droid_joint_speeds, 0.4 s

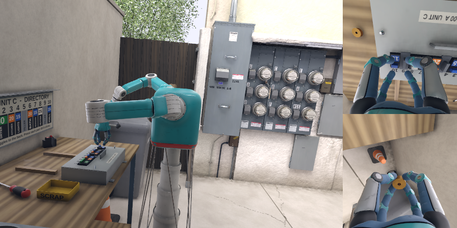R joints 94 83 -102 114 -108 58 -63, 502 -386 182, 44 -11 -89, 44 -84 32, 20, tips 0 -18 123, 16 0 123, 0 16 123, -18 0 122. L joints 78 33 -74 103 -99 84 -140, 409 58 113, 3 -5 -100, -71 70 -5, 35, tips 0 25 123, 24 0 123, 0 -24 123, -24 0 123. Torso joints 500. Base. Camera 51 1288 521, -2 -99 -17, -100 0 9

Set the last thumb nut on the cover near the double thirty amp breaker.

[0.00, 0.00, 0.00, 0.00, 0.00, 0.00, 0.00, 0.95, 0.000, 0.000, 0.000, 0.000, 0.000, 0.000, 0.000, 0.000, 0.002, 0.000, 0.000, 0.002, 0.07, -0.51, -0.03, -0.17, -0.16, 0.05, 1.19, 0.69, 0.000, 0.000, 0.000, 0.000, 0.000, 0.000, 0.000, 0.000, 0.000, 0.000, 0.000, 0.000, 0.000, 0.000, 0.000, 0.000]
